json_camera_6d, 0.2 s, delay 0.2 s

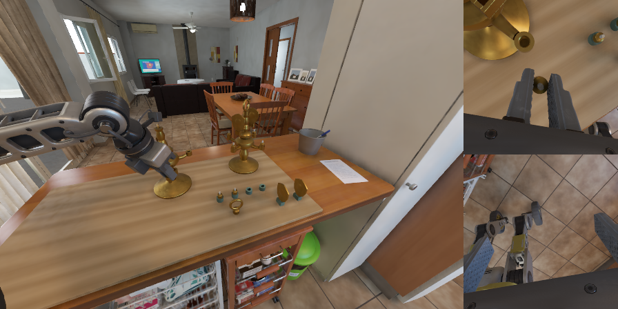R 386 136 184, 0 85 52, 94 18 -30, 110. L -176 54 430, 18 59 79, 90 22 -37, 16. Base. Head 20 31. Camera 429, 0 -85 -52
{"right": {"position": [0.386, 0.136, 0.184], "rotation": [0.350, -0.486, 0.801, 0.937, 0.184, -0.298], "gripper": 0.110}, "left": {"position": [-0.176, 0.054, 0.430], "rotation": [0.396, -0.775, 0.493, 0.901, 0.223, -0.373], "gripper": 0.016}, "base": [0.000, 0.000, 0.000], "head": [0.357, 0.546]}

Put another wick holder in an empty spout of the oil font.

{"right": {"position": [0.386, 0.136, 0.183], "rotation": [0.350, -0.487, 0.801, 0.937, 0.183, -0.299], "gripper": 0.110}, "left": {"position": [-0.266, 0.024, 0.442], "rotation": [0.396, -0.773, 0.495, 0.901, 0.225, -0.370], "gripper": 0.000}, "base": [0.000, 0.000, 0.000], "head": [0.357, 0.546]}
